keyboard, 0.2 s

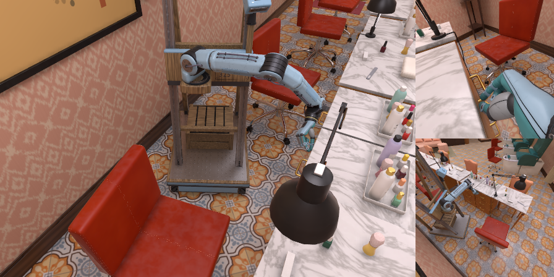R 490 1041 1014, 26 67 -69, -93 0 -36, 0, tips 12 41 123, 16 58 125, 6 43 75, -10 40 66, -21 39 59. Camera 1201, -1 69 72, 100 1 0

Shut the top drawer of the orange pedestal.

> a13 r5 w7 z27 thumb 2 -12 -2 index 0 7 0
